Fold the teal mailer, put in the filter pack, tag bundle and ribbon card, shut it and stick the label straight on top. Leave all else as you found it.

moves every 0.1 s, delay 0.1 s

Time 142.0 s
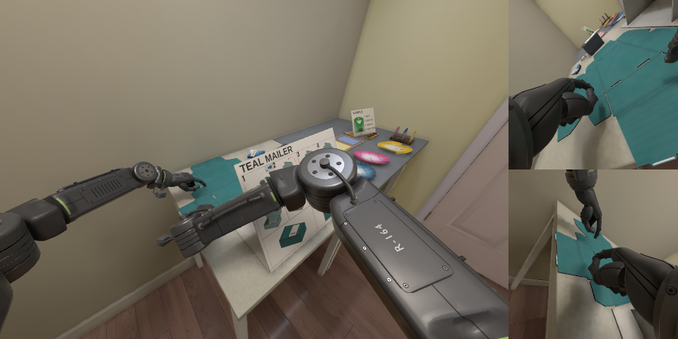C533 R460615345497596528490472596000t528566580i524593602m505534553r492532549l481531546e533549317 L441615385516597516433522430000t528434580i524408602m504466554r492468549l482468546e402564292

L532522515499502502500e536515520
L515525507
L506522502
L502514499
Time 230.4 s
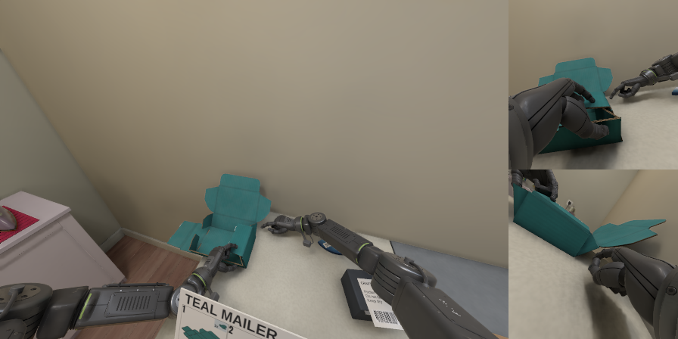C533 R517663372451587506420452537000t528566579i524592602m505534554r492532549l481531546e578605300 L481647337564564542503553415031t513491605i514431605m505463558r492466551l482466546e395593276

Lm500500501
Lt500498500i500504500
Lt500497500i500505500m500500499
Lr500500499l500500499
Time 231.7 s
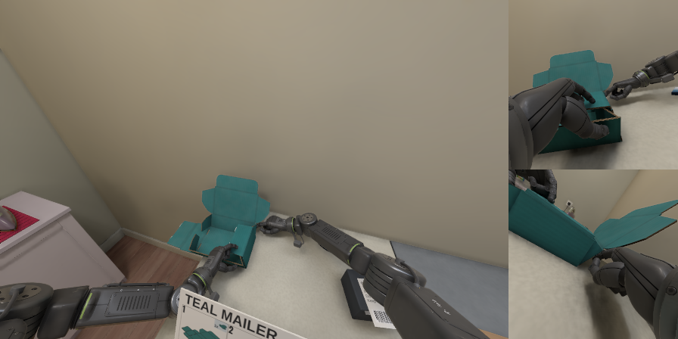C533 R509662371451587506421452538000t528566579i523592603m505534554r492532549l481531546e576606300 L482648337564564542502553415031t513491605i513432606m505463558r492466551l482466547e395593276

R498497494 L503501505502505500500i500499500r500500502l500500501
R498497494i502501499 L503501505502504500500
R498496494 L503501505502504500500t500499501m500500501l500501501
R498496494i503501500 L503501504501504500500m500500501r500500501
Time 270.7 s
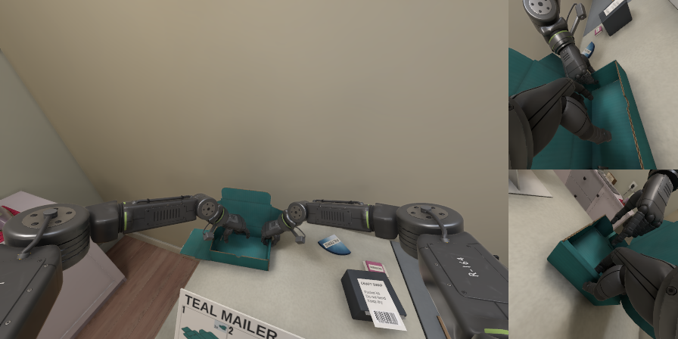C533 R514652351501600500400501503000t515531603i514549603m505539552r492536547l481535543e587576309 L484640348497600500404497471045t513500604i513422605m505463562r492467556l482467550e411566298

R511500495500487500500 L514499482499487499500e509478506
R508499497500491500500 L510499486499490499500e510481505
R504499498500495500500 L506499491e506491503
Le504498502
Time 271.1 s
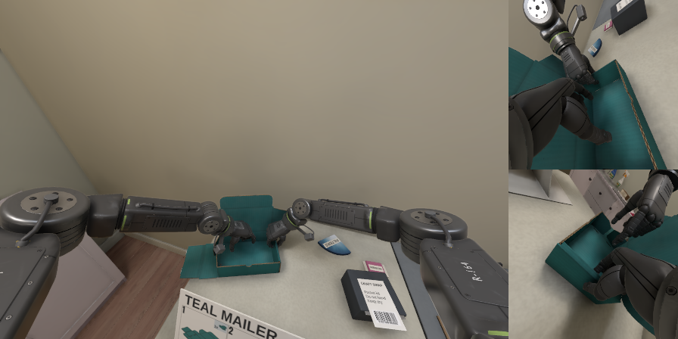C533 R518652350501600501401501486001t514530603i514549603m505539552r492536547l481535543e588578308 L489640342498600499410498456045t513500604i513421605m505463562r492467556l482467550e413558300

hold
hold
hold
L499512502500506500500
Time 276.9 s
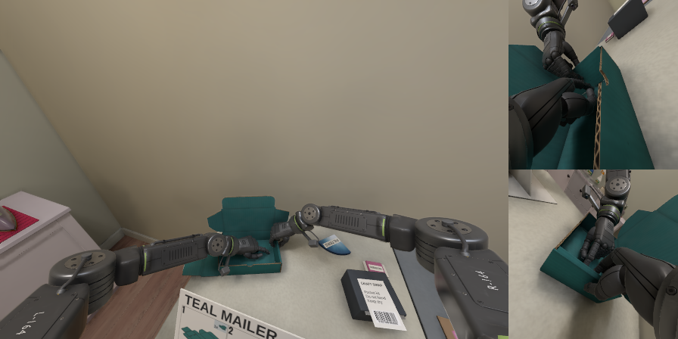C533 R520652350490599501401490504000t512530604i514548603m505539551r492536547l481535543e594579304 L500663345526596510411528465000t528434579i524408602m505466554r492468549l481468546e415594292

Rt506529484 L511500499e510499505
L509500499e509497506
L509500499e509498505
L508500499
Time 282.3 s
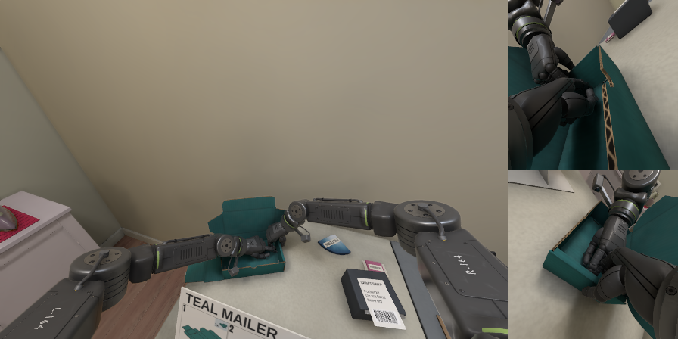C533 R520655351512599502401513493007t512524605i514549604m505538549r492536548l482535544e586574311 L506664347527596511411529465000t528434579i523405600m505466554r492468549l481468546e422595295

Li503490495
hold
Li503491496
hold
Li503492496
Li503490495
Li504491495
Li504491496
hold
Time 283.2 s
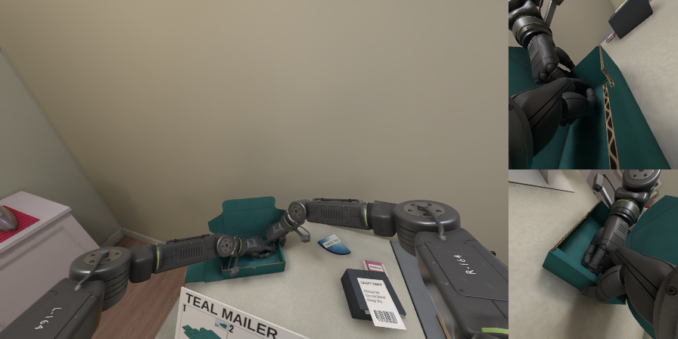C533 R520655351513599502401513493007t512524605i514549603m505538549r492536548l482535544e586574311 L506664347527596511411529464000t528434579i524406601m505466554r492468549l481468546e422595295

Li503492496
hold
hold
hold
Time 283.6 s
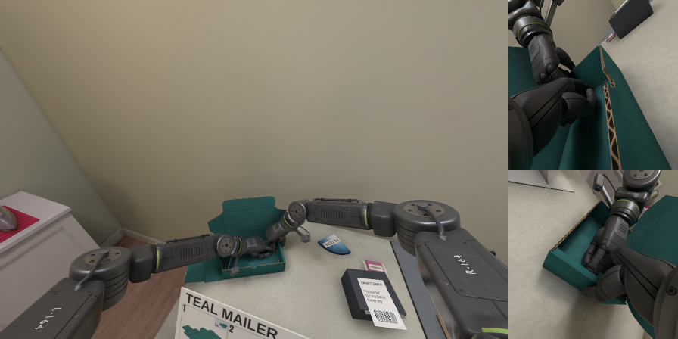C533 R520655351513599502401513493007t512524605i514549604m505538549r492536548l482535544e586574311 L506664347527596511411529464000t528434579i524406602m505466554r492468549l481468546e422595295

Li503492496
hold
Li503493496
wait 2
Li502493497
hold
Li502494497
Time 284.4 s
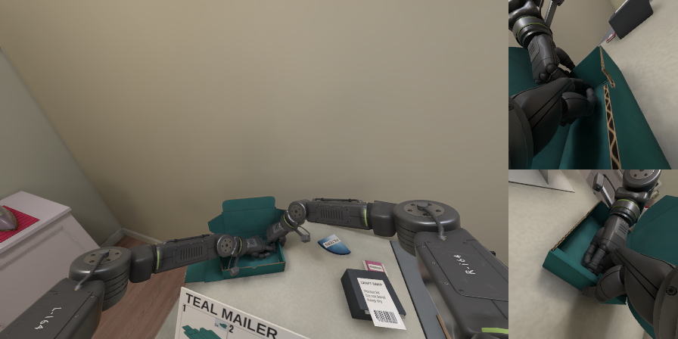C533 R520655351513599502401513493007t512524605i514549603m505538549r492536548l482535544e586574311 L506664347527596511411529464000t528434579i525406601m505466554r492468549l481468546e422595295

Li502494497
hold
Li502494498
hold
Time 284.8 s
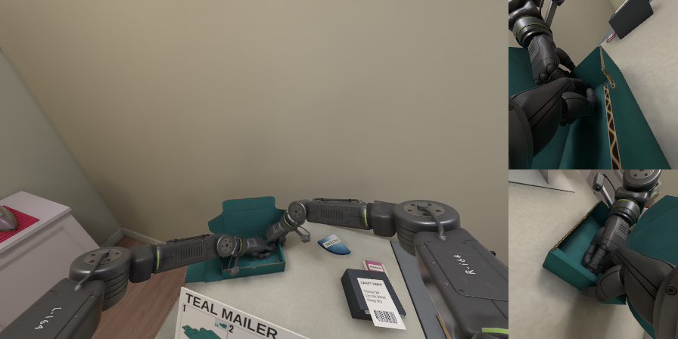C533 R520655351513599502401513493007t512524605i514549604m505538549r492536548l482535544e586574312 L506664347527596511411529464000t528434579i525407601m505466554r492468549l481468546e422595295

Li501494498
Li502493496
Li501493496
R501507498499500501500 L502499498500498500500i501493496
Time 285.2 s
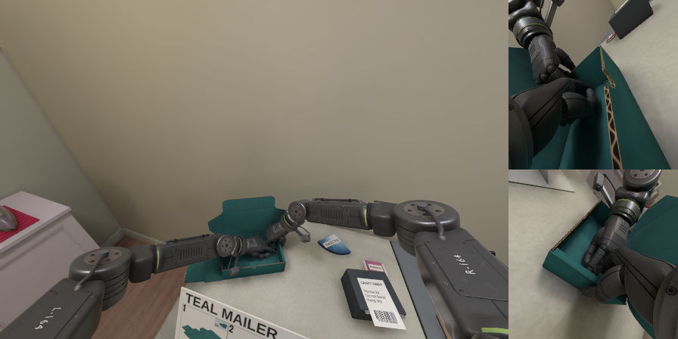C533 R520655351513599502401513493007t512524605i514550604m505538549r492536548l482535544e586574311 L506664347527596511411529464000t528434579i524407603m505466554r492468549l481468546e422595295

R502503498499499503500 L505499494500495500500i501494496
R503500499499498505500 L503499493500493500500i501493495
R503496499499498506500 L501499494500494500500i502493495
R504495499499498507500 Li503492494
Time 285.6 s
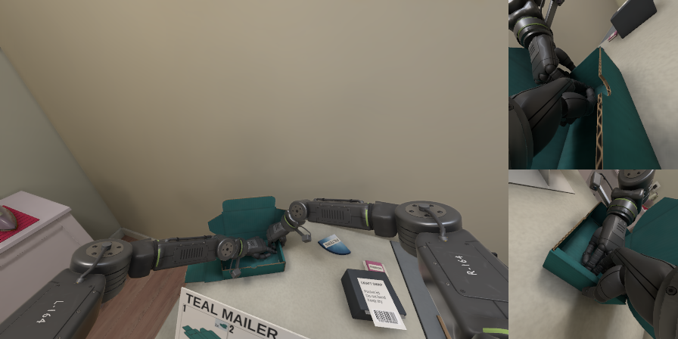C533 R520654351511599502401511492007t512524605i514550604m505538550r492536548l482535544e587574311 L507664346527596513413530460000t528434579i523409603m505466554r492468549l481468546e423589298

R506496499499499508500
R505499499499499508500
R503503499 L497498497i501495496
R501507498 L497497497i501498498
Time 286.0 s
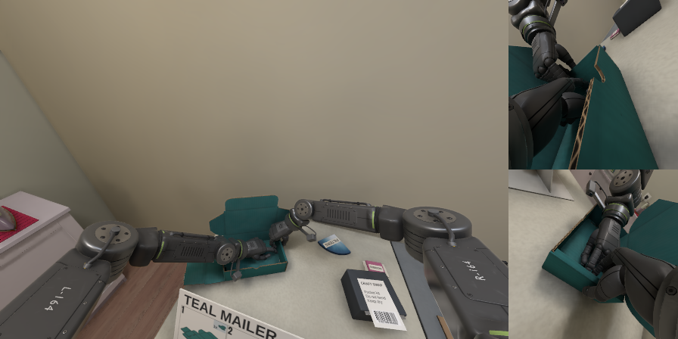C533 R521653351503600501401503490006t512525605i514550604m505538553r492536548l482535544e590576308 L506664345526596513414529458000t528434579i525404599m505466554r492468549l481468546e424582300

R500510499 L497498497i500499500
R500511498 Li500501501
Li500501501
Li500502501
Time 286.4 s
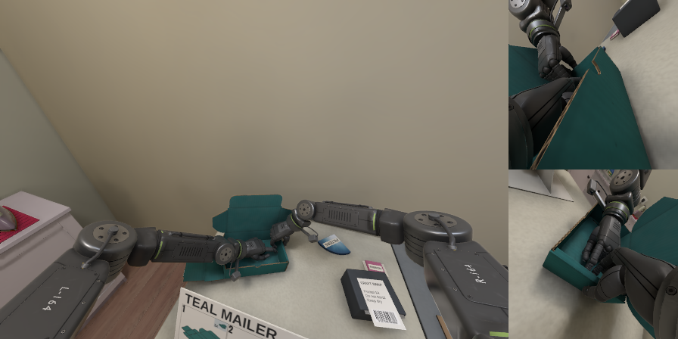C533 R522654351500600501401500490006t512525605i514550604m505538550r492536548l482535544e590578308 L505663345526596514414529458000t528434579i525402598m505466554r492468549l481468546e424582301

R499508498 Li499504503
Li499503502
Li499503502
hold
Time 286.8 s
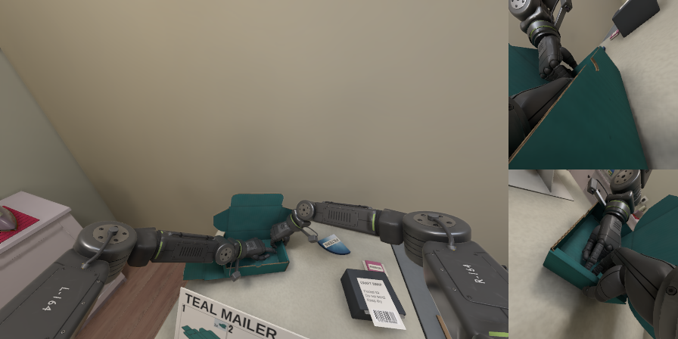C533 R521655352501600501401501490006t512525605i514550604m505538550r492536548l482535544e590578308 L505663345526596513414529458000t528434579i525406601m505466554r492468549l481468546e424582301

hold
hold
hold
hold
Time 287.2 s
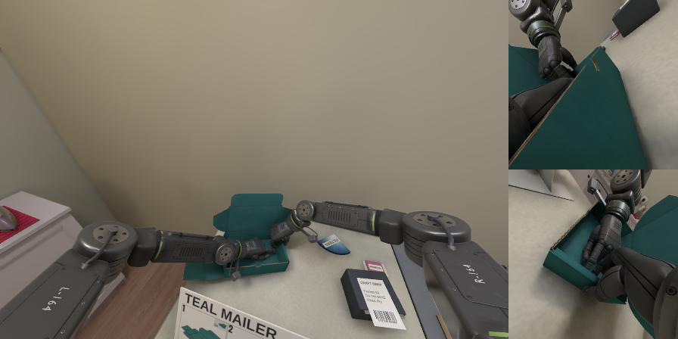C533 R521655352501600501401501490006t512525605i514550604m505538550r492536548l482535544e590578308 L505663345526596513414529458000t528434579i524408602m505466554r492468549l481468546e424582301

hold
hold
hold
hold
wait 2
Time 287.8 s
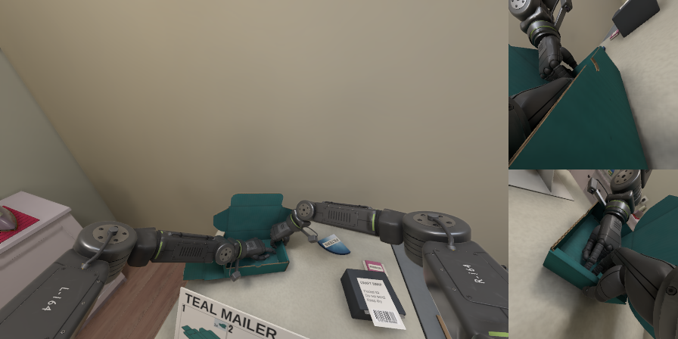C533 R521655352501600501401501490006t512525605i514550604m505538550r492536548l482535544e590578308 L505663345526596513414529458000t528434579i524408602m505466554r492468549l481468546e424582301

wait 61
Li500500501
hold
hold
L500500500i500501500
Li500502500
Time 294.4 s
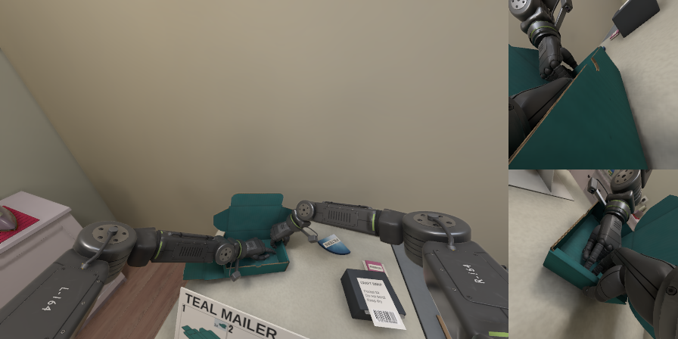C533 R521655352501600501401501490006t512525605i514550604m505538550r492536548l482535544e590578308 L505663345526596513414529458000t528434579i524408603m505466554r492468549l481468546e424582301

Li500499499
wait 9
Li500499499
hold
Li500499500
hold
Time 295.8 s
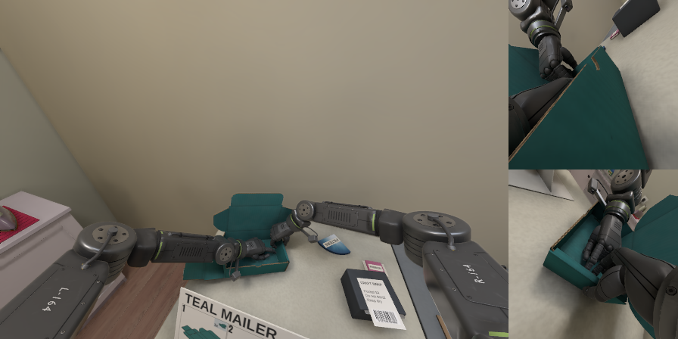C533 R521655352501600501401501490006t512525605i514550604m505538550r492536548l482535544e590578308 L505663345526596513414529458000t528434579i524408602m505466554r492468549l481468546e424583301

Li500500501
hold
Li500499499
R500505498499499499500 L493495496497499504500
R500501498499497497500 L479488494494497510500
R501500498499496497500 L462484495492496517500
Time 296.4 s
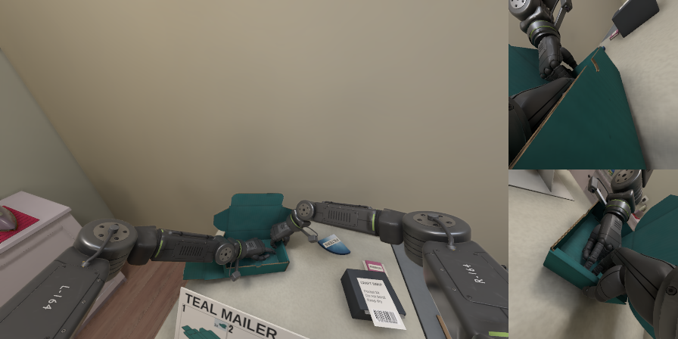C533 R522655351501600501401501489006t512525605i514550604m505538550r492536548l482535544e590578308 L505663344524596512414527457000t528434579i524407602m505466554r492468549l481468546e424581301

L450486496491497520500
R500500498500499499500 L456495496492498517500i500501500
Rt501508498 L472504496
R499501498 L488512497
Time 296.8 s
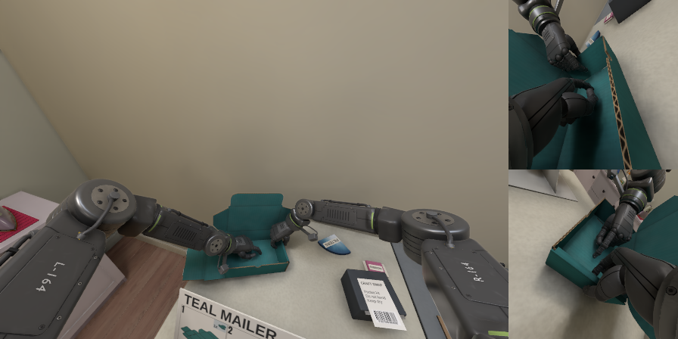C533 R522654351504600501401504486005t512526604i514551604m505538551r492536548l482535544e589577308 L490659342505600503412506453000t528434579i524407601m505466554r492468549l481468546e428559305

L496516498i500501501
L498514499i499504502
Ri500497499 L499510499
Li499507503
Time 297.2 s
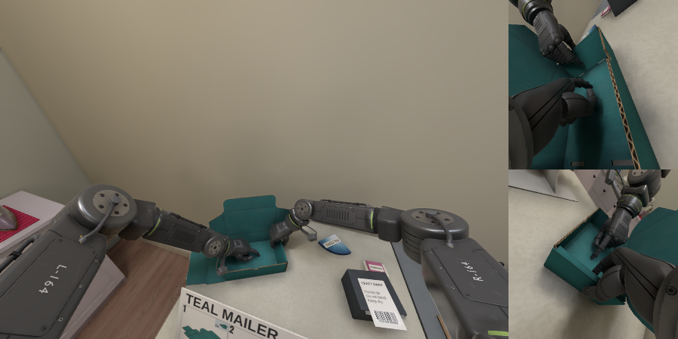C533 R522654351504600501401505486008t512525605i513552604m505539552r492536548l482535544e589577309 L489663342505600502412505452000t528434579i525402599m505466554r492468549l481468546e427563305

Li499509504
Li499510504
Li499511505
R504501499t502519494i502488496m500498503r500499501l500499500 Li499512505
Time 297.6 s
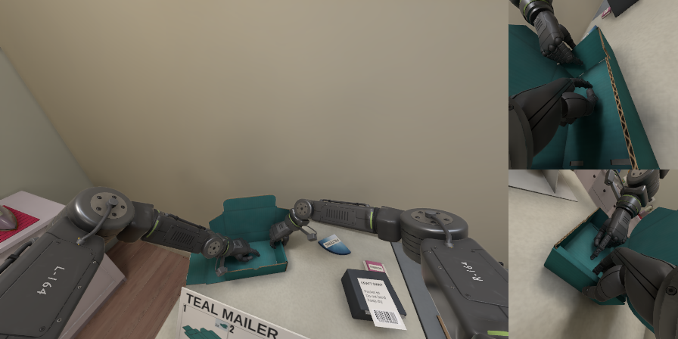C533 R522654351504600501401505486008t512525605i513552604m505539552r492536548l482535544e589577309 L488663342505600503412506452000t528434579i525402599m505466554r492468549l481468546e427563305

R505498499500502499500t504531486i504477489 Li498512505
R505497499t505537481i505473485m500498502
R505497499t505536480i503480489m500498501r500501499l500501499 Li498513505
Rt506538479i503482490m500498500
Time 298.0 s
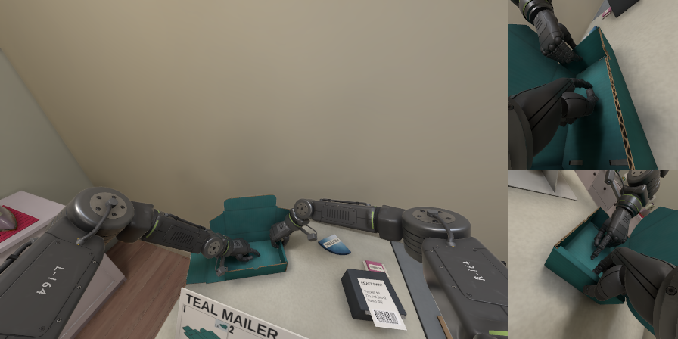C533 R522653351506600501401506487001t512527605i515543601m505540553r492535549l482534544e589576309 L489663342506600503412506452000t528434579i525402599m505466554r492468549l481468546e426563305

Li498515505
Rm500498500r500500499 Li498516505
hold
Li497518506
Li497519506
Li497520507
Li497521507
Li497522507
Li497520506
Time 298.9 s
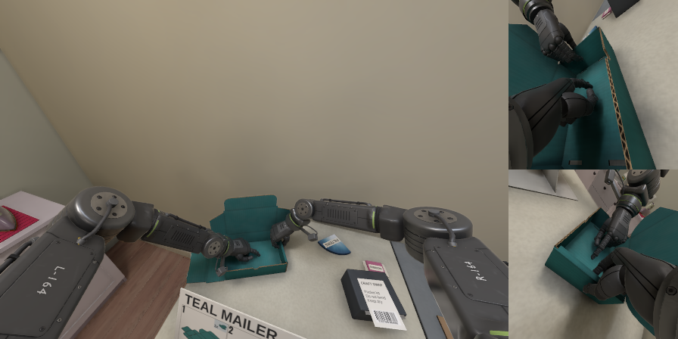C533 R522653350506600501401506487001t512528605i515543602m505540554r492536547l481535543e590576308 L489663342506600503412506452000t528434579i525403600m505466554r492468549l481468546e426563305

R501500499499501500500 Li497521506
R501502499500502499500 Li497522506
R502504498500502498500 Li497523506
R502506498500502498500 Li497524506
R502507498 Li497524506
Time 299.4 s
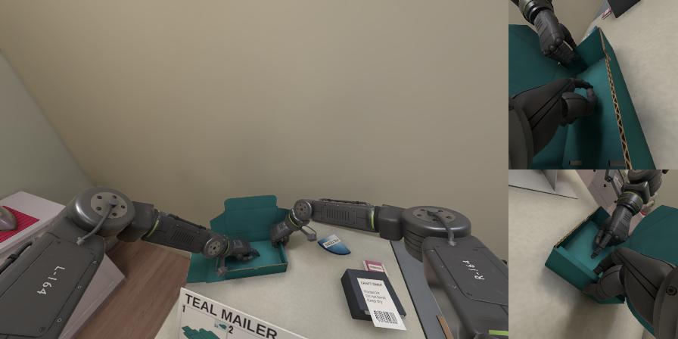C533 R522654351508600502401508489001t512528605i515543602m505540553r492536547l481535543e589576309 L489663342506600503412506452000t528434579i525403600m505466554r492468549l481468546e426563305

Re498501501 Li497525506
Ri503483490m500498500 Li497526506
Li497527506
Li497527506
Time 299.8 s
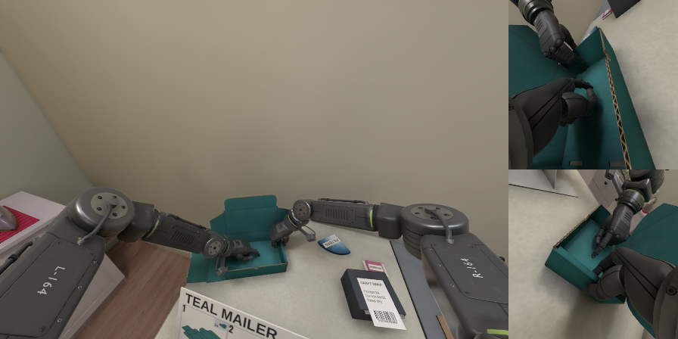C533 R522654351510600502401510489001t512528605i515543602m505540553r492536547l481535543e588575310 L489663342506600503412507452000t528434579i524404600m505466554r492468549l481468546e426564305

R503506498499501501500 Li497528506
hold
Li497528505
Rt507537478i503484491 Li497529505
R503508498500500500500t506532484i501489495
R503511498500500498500t506528487i501493498 Li496529505
R503512498500500497500t505526489i500497499
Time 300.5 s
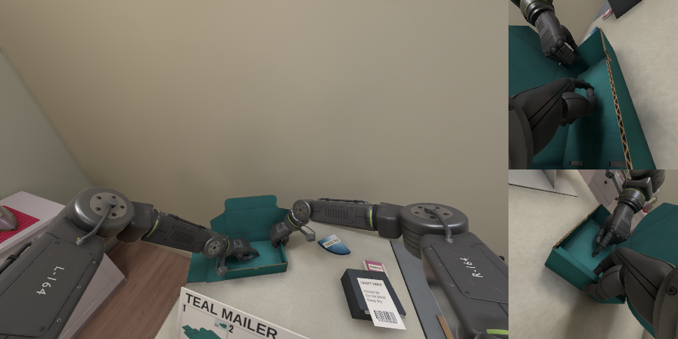C533 R522654351510599502401511490001t512527605i514543602m505540552r492536547l481535543e588575310 L489662343506600503413507452000t528434579i524407602m505466554r492468549l481468546e426564305

R503512498t502522492i501493497
R503511498499501500500t502520492i501495497
Rt502519493i501496498
Rt502518494i500497499
Ri500498499 Li498526503
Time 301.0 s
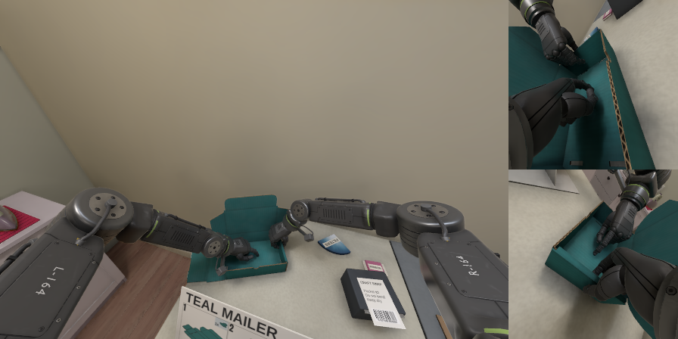C533 R522655351513599502401514490002t512526605i514543602m505539551r492536547l481535543e587574311 L489662343507600503412507452000t528434579i524409602m505466554r492468549l481468546e426564306

R504510498t502518494
Rt502517495i500499500
R505510498499500505500t502515496i500500501 L497507498i498525504
R506510498498500512500t502514496i500501501 L497506498
R506510498498500514500t502513496i500501500
Ri500502500 Li497524504
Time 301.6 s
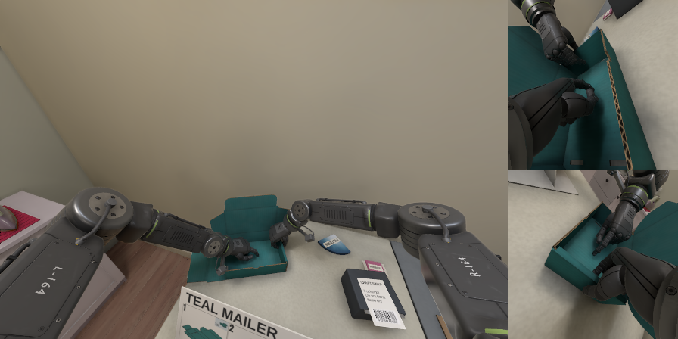C533 R522654351510600502401510490003t512525605i514544603m505539551r492536547l481535543e588575310 L489662343506600503413507452000t528434579i524410602m505466554r492468549l481468546e426563306

Rt502514497 Li497522503
hold
Rt501514497i499501501 L499507499
Ri499501501 Li498520503
Rm501498502 Li498519503
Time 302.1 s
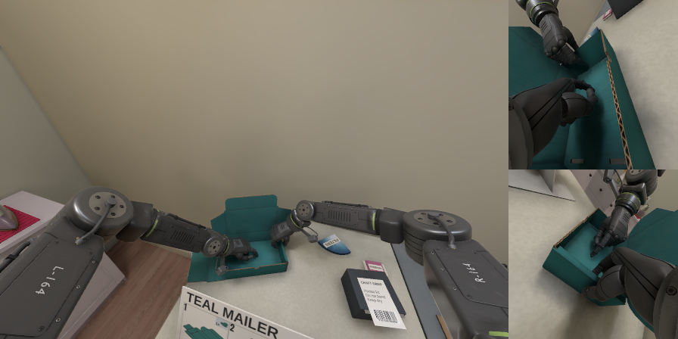C533 R522654352502600501401503489007t512523606i514547603m505539552r492536547l481535543e590578309 L489662343506600503413507452000t528434579i524412603m505466554r492468549l481468546e427563306

Rr499500500 Li498518503
R506512498499501500500
R505513498499501494500r500500501 Li498517503
R504513498500501489500t501513497m500498502 Li498516503
Rl501499501 Li498515503
